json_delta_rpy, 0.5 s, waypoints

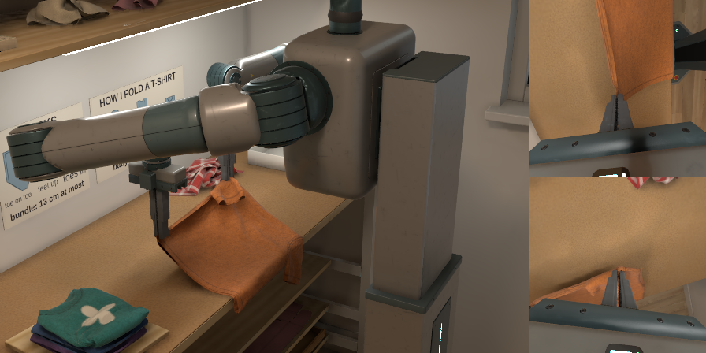R 472 -218 156, 0 0 -100, -47 -88 0, 4. L 463 80 122, 0 0 -100, -100 0 0, 3. Base. Camera -535 1322 892, 47 -80 -37, -87 -50 -1

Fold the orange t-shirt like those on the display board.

{"right": {"position": {"x": 27.9, "y": 0.0, "z": -13.0}, "rotation": {"roll": 0.1, "pitch": -1.3, "yaw": 0.0}, "grip": 0.05}, "left": {"position": {"x": 22.3, "y": 0.0, "z": -11.6}, "grip": 0.04}, "base": {"forward": -0.1, "left": 0.0, "turn_left": 0.0}}
